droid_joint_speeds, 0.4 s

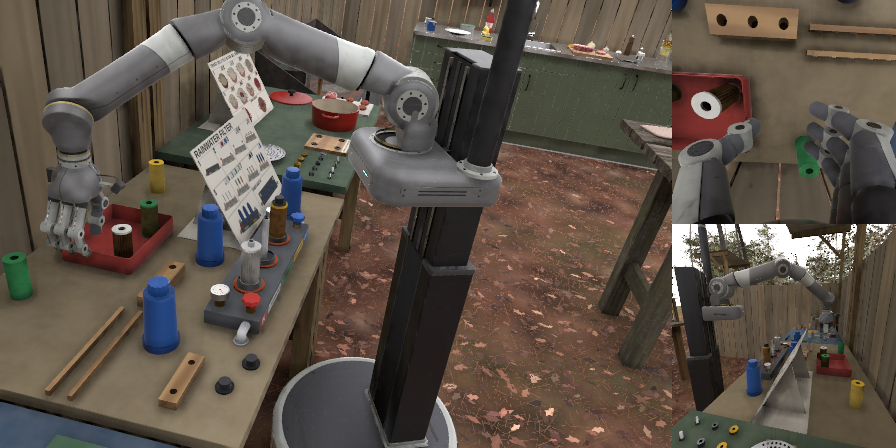R joints 14 67 28 62 -50 67 -68, 766 7 152, 0 -1 -100, 41 91 0, 62, tips 0 -43 176, 30 41 178, 0 42 178, -30 42 178. Torso joints 931. Base. Camera 528 1116 813, -25 -84 -48, -97 23 12

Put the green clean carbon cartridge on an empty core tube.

[0.01, -0.02, 0.00, 0.03, 0.00, -0.02, 0.01, 0.59, 0.000, 0.000, 0.000, 0.000, 0.000, 0.000, 0.000, 0.000, 0.000, 0.000, 0.000, 0.000, 0.000, 0.257, 0.000, 0.004]
